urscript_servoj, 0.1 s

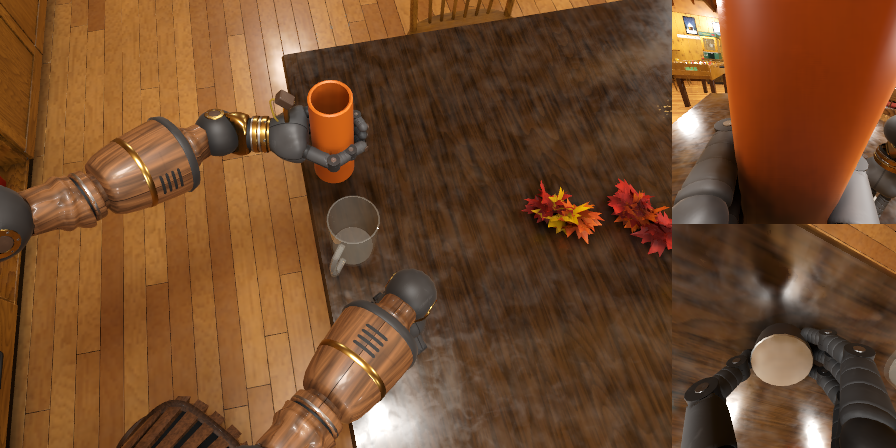R joints 30 6 45 6 -76 -76, 599 -299 777, 0 1 -100, 31 95 0, 59, tips 0 -41 145, 23 28 146, 0 36 146, -23 28 146. L joints 43 -12 28 95 -49 -23, 768 -98 1046, 53 -85 -2, -85 -53 0, 5, tips 0 18 141, 23 -5 142, 0 -5 142, -23 -5 141. Torso joints 906. Camera 389 -329 1701, 32 25 -91, 56 -83 -2
servoj([0.5262, 0.1019, 0.7891, 0.0964, -1.3183, -1.3285]) # right
rq_move(136) # right
set_thumb([0.000, -0.041, 0.145]) # right
set_index([0.023, 0.028, 0.146]) # right
set_middle([0.000, 0.036, 0.146]) # right
set_ring([-0.023, 0.028, 0.146]) # right
servoj([0.7564, -0.2052, 0.4920, 1.6637, -0.8561, -0.3954]) # left
rq_move(245) # left
set_thumb([0.000, 0.018, 0.141]) # left
set_index([0.023, -0.005, 0.142]) # left
set_middle([0.000, -0.005, 0.142]) # left
set_ring([-0.023, -0.005, 0.141]) # left
set_torso([0.906])

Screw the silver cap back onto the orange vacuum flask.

servoj([0.5214, 0.1024, 0.8071, 0.0966, -1.3306, -1.3272]) # right
rq_move(166) # right
set_thumb([0.000, -0.007, 0.136]) # right
set_index([0.023, 0.009, 0.142]) # right
set_middle([0.000, 0.016, 0.142]) # right
set_ring([-0.023, 0.010, 0.141]) # right
servoj([0.7503, -0.2060, 0.5098, 1.6442, -0.8527, -0.3749]) # left
rq_move(255) # left
set_thumb([0.000, 0.003, 0.136]) # left
set_index([0.023, 0.001, 0.140]) # left
set_middle([0.000, 0.002, 0.140]) # left
set_ring([-0.023, 0.003, 0.138]) # left
